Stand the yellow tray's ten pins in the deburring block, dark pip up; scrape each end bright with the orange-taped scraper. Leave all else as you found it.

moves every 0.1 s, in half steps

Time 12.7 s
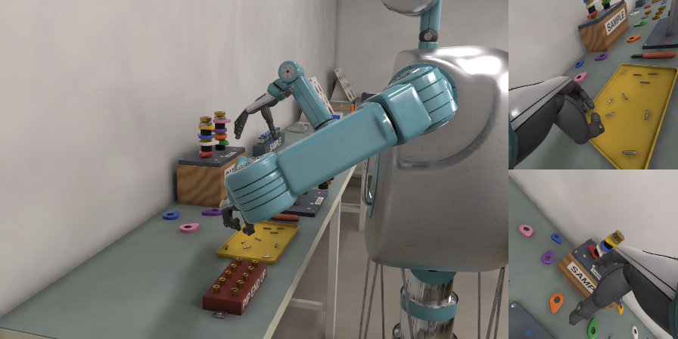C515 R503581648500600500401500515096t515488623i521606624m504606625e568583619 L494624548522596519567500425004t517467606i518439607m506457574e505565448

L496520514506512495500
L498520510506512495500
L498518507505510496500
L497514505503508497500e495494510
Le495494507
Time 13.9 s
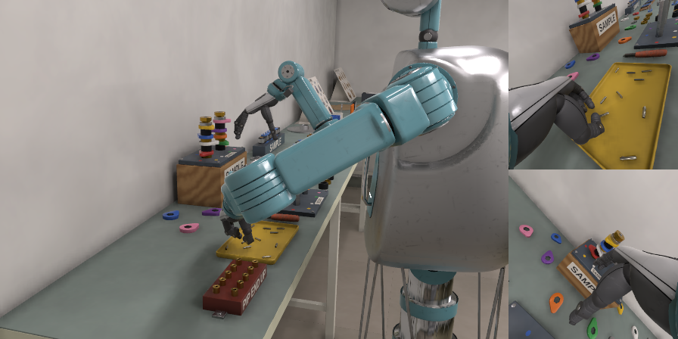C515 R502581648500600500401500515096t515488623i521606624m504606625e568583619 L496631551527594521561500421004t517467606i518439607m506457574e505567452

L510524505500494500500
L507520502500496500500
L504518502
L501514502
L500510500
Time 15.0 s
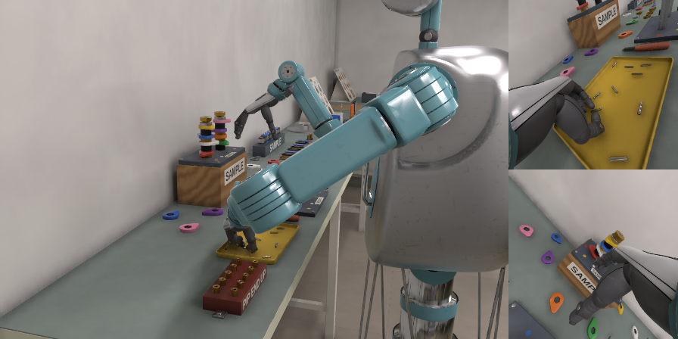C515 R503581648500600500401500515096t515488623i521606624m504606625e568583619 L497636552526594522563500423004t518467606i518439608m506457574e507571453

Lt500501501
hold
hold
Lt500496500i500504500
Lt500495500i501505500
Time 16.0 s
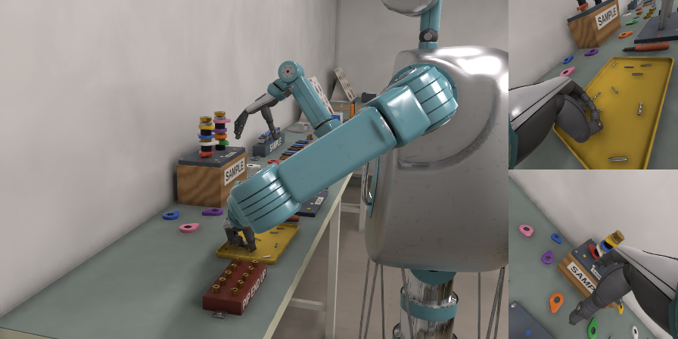C515 R503581648500600500401500515096t515488623i521606624m504606625e568583619 L497636553526594522563500423000t518463606i519447608m506457574e507571453

Lt500500499i500501499
Lt500498498i501503498m500500497
hold
Lt500497498i501504498m500500497
Lt500497499m500500497
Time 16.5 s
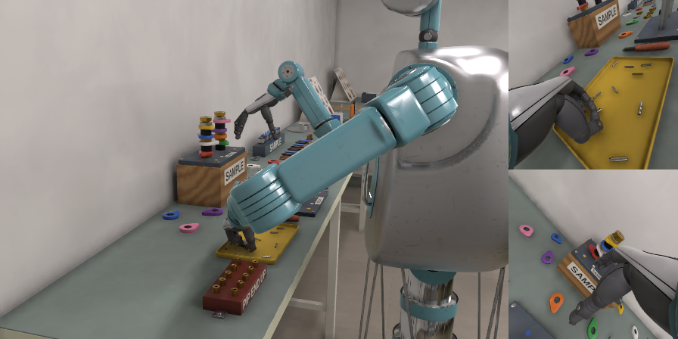C515 R502581648500600500401500515096t515488623i521606624m504606625e568583619 L497637552526594522563500423000t518463606i520447608m506457571e507571453

Lm500500497
Lm500500497
Lm500500497
L502500499i500503499m500500497
L502494499t500498499m500499498
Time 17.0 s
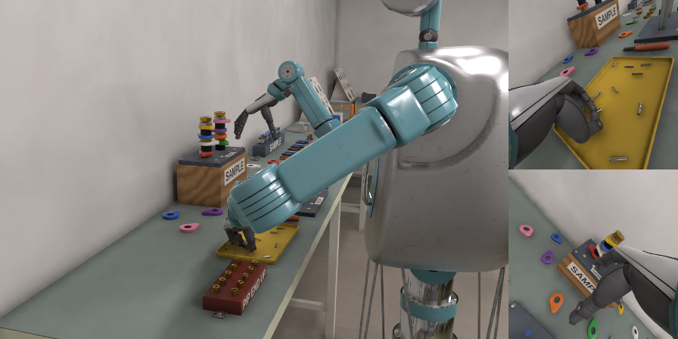C515 R502581648500600500401500515096t515488623i521606624m504606625e568583619 L497636552527594521563500423000t518463606i519447608m506456566e507571453

L500484500i500502499
L500474500m500500501
L500476500t500498499
L500488500m500500502
hold
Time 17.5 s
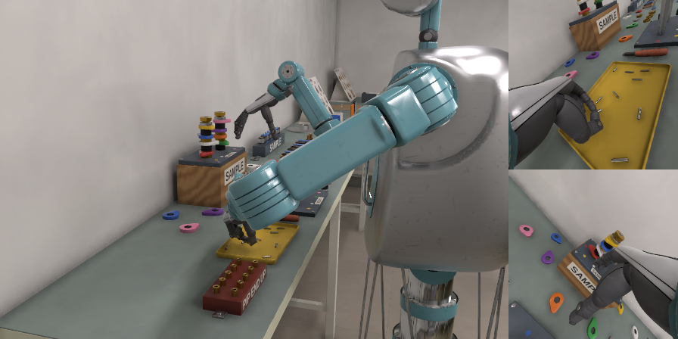C515 R503581648500600500401500515096t515488623i521606624m504606625e568583619 L497632552527594521563500423000t518463606i519447608m506456567e506569452

hold
L498486494497500505500
L497474487490502513500
L495466473479504525500
L495464457472504535500e485466492
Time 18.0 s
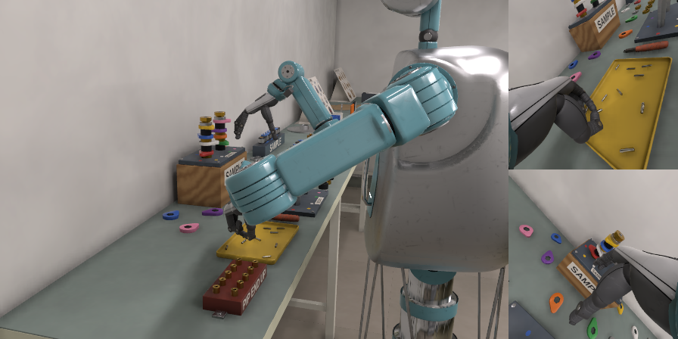C515 R502581648500600500401500515096t515488623i521606624m504606625e568583619 L496627548514598511562500422000t518463606i519447608m506456568e505567451

L490462435467504541500
L485462418465504543500
L484466406465504543500
L485472402467504541500
L484478401468504540500e508476454
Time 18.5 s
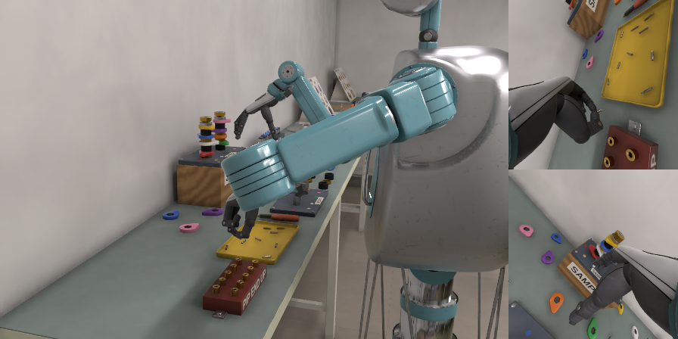C515 R502581648500600500401500515096t515488623i521606624m504606625e568583619 L491618524476595482559500420000t518463606i519447608m506456568e504558443

L484482398470504539500e513478450
L484486398471504540500e519484448
L484492398470504541500e522492452
L483500399467502544500e525500455
L484506404466502547500e527508461
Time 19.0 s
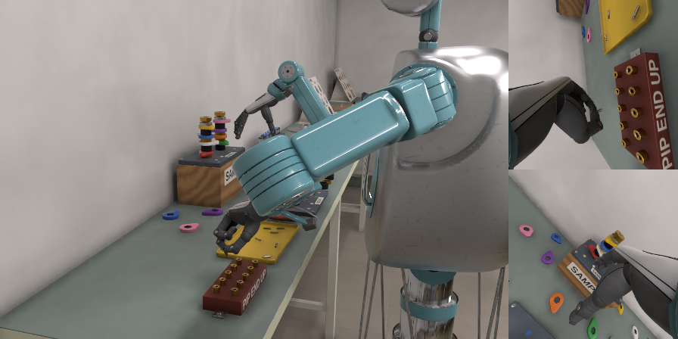C515 R502581648500600500401500515096t515488623i521606624m504606625e568583619 L485614496442571460557500418000t518463606i519447608m506456568e509555429

L487514417468504546500e525516474
L490520432469504544500e518524487
L492522454476502536500e510528502
L496522474484502527500
L498520488492502515500
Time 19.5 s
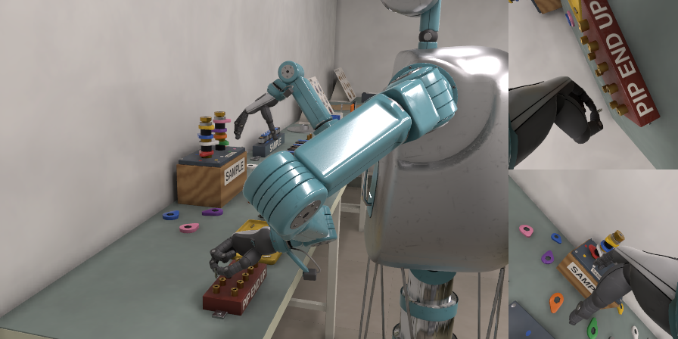C515 R502581648500600500401500515096t515488623i521606624m504606625e568583619 L482618482423539450554500416000t518463606i519447608m506456568e514560426

L499516496495500507500
L500510497
hold
hold
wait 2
L500508503
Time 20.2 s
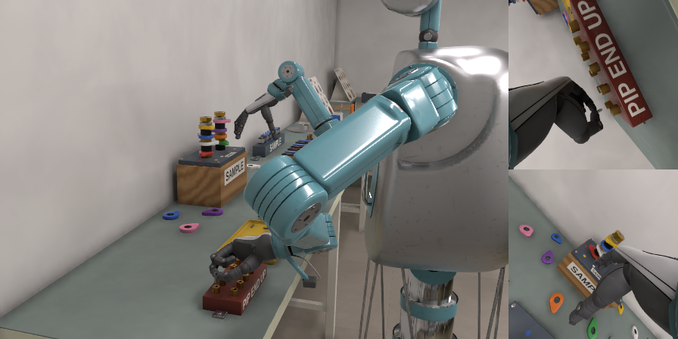C515 R502581648500600500401500515096t515488623i521606624m504606625e568583619 L482620482422537450554500416000t518463606i519447608m506456568e514562427

L501514504
L503514503
L500508500
L500506500
L500508500
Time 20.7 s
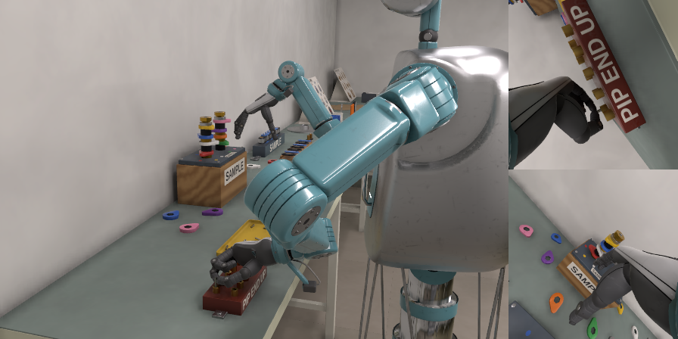C515 R503581648500600500401500515096t515488623i521606624m504606625e568583619 L482623482422537450554500416000t518463606i519447608m506456568e514564428

L500508500
L500506500
L500504500
hold
hold
hold
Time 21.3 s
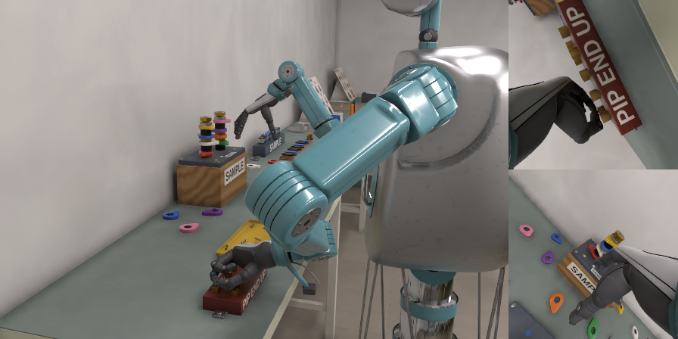C515 R502581648500600500401500515096t515488623i521606624m504606625e568583619 L482624482422538450554500416000t518463606i519447608m506456568e514564428

L500500500500502500500t500499500
L500500500500504500500t500501500i500501500
L500500500500504500500i500499500
L501498502502504499500t500502500i500498500
L505486506503502495500t500503500i500496500
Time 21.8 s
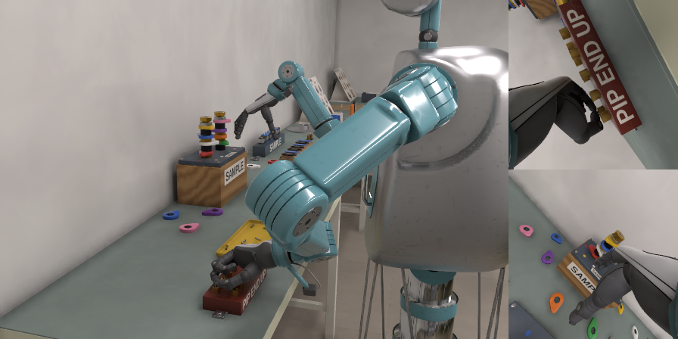C515 R502581648500600500401500515096t515488623i521606624m504606625e568583619 L482624483421538452552500415000t518464606i519447608m506456568e514564427

L506474513505502490500t500505501i499492500m500500502
L509470529512510480500t500502500m500501504e494466484
L512470545517520467500t500501500m500501505e495452475
L515472564519526460500e492448478
L518476579521530456500m500500502e488454495
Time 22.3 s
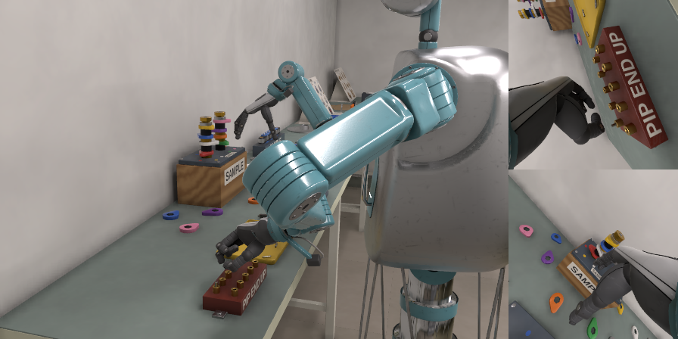C515 R503581648500600500401500515096t515488623i521606624m504606625e568583619 L485618492427560467541499409005t518467606i518439608m506457573e513555423

L518482592518530456500m500499502e478460514
L517490598515528456500e469466531
L517496601511526457500m500500501
L517500601509526458500
R500500500 L516504602506526458500
